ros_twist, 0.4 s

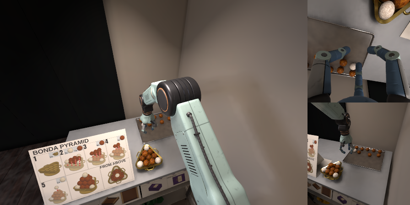R 563 -47 105, 1 0 -100, 42 91 1, 47, tips 0 -31 146, 27 16 147, -27 16 146. Base. Camera 49 170 739, 72 -37 -59, -46 -89 0

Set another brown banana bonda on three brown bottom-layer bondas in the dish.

twist: {linear: {x: 0.182, y: -0.108, z: -0.056}, angular: {x: -0.01, y: -0.01, z: -0.10}}
gripper: {position: 0.047}
thumb: {thumb_x: 0.000, thumb_y: 0.000, thumb_z: 0.000}
index: {index_x: 0.000, index_y: 0.000, index_z: 0.000}
middle: {middle_x: 0.000, middle_y: 0.000, middle_z: 0.000}
cmd_vel: {linear: {x: 0.000, y: 0.000}, angular: {z: 0.000}}
